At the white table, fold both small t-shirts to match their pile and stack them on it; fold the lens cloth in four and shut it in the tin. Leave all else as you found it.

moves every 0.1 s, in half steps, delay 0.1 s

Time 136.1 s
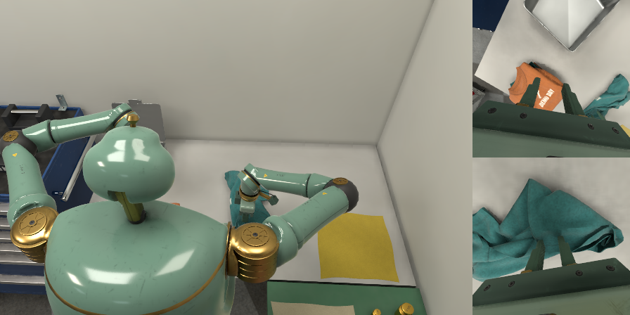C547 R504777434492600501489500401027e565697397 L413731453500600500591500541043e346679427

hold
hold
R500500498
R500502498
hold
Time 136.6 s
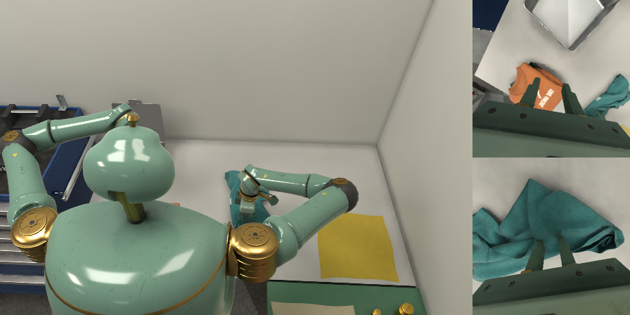C547 R504777434492600501489500401027e565697397 L413731453500600500591500541043e346679427

hold
R498502500
hold
hold
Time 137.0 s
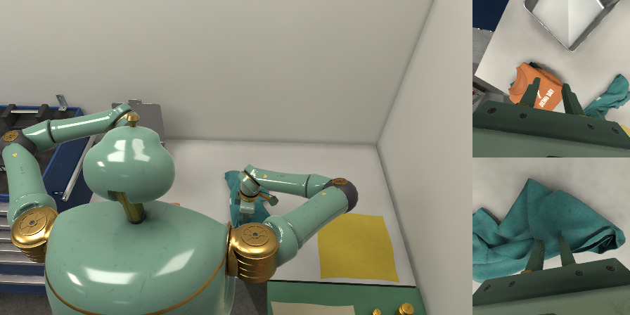C547 R503778434492600501489500401027e565697397 L413731453500600500591500541043e346679427

R500500498
R500502498
hold
hold
R500502500
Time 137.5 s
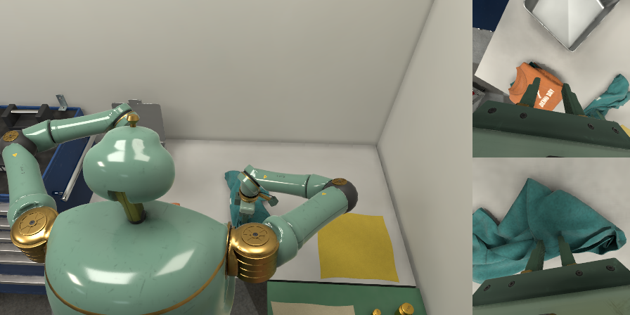C547 R503778434492600501489500401027e565697397 L413731453500600500591500541043e346679427

R500502500500500500497
hold
hold
R498502498
R498502498500500500496
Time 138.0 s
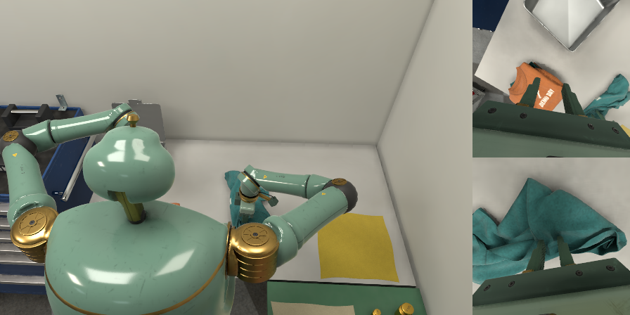C547 R503779434492600501489500401024e565698397 L413731453500600500591500541043e346679427

hold
R500500500
R500502500
R500502500500500500496
hold
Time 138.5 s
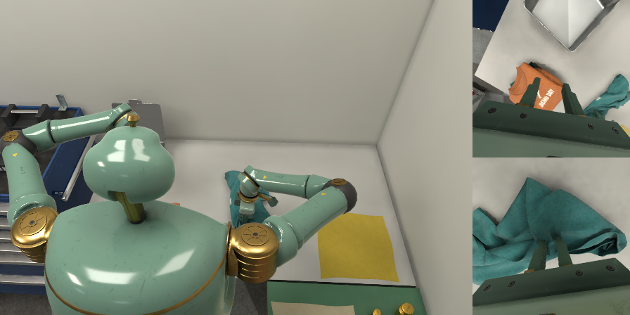C547 R503779434492600500489500401016e565698397 L413731453500600500591500541043e346679427

R500500498
R500502498
R500502500502500500496
hold
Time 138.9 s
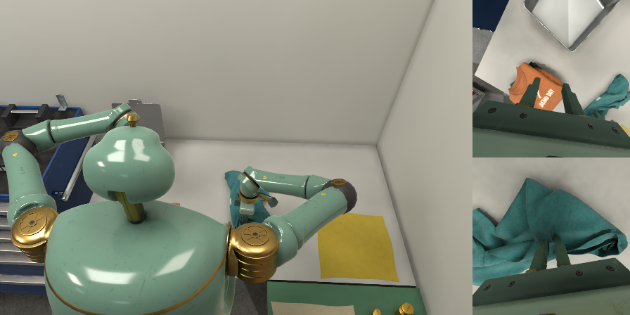C547 R503780434492600501489500401012e565698397 L413731453500600500591500541043e346679427

R500500500
R500502498
R500502498500500500497
hold
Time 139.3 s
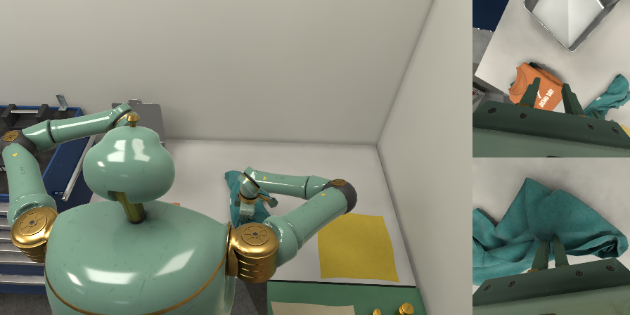C547 R503780434492600501489500401008e565699397 L413731453500600500591500541043e346679427

R500500500
R498502500
hold
hold
R500502500
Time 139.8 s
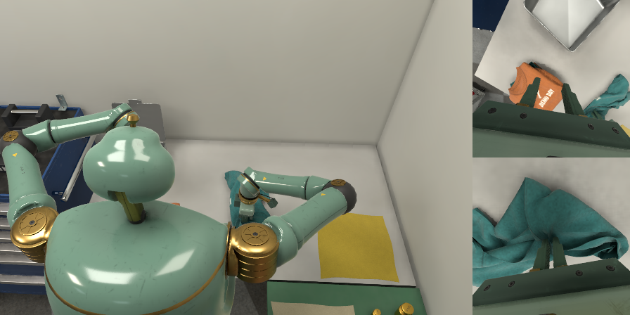C547 R503780434492600501489500401008e565699397 L413731453500600500591500541043e346679427

hold
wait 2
R500502500
hold
R500502498
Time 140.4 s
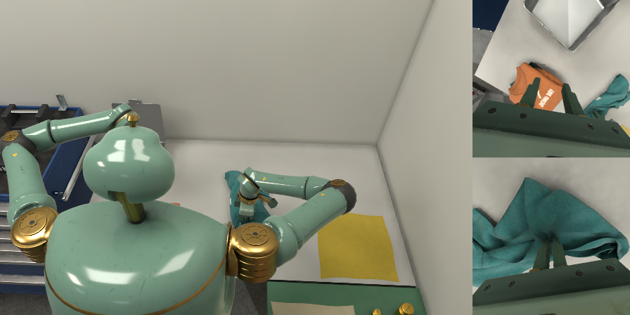C547 R503781434492600501489500401008e564699397 L413731453500600500591500541043e346679427

hold
hold
R500502500
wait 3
R500504500
hold
R500502498
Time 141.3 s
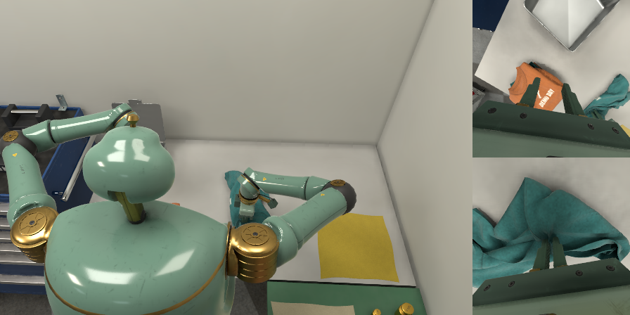C547 R503781434491600501489500401008e564699397 L413731453500600500591500541043e346679427

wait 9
R500504500
hold
R500502498
hold
hold
hold
hold
hold
hold
hold
hold
R500504500
hold
hold
R500502498
hold
hold
hold
hold
R500504500500500500497
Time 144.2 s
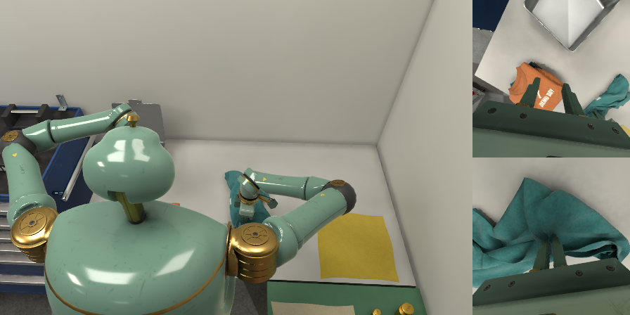C547 R503781434491600501489500401008e564699397 L413731453500600500591500541043e346679427

hold
R500502498500500500505
hold
R500504498498500500495
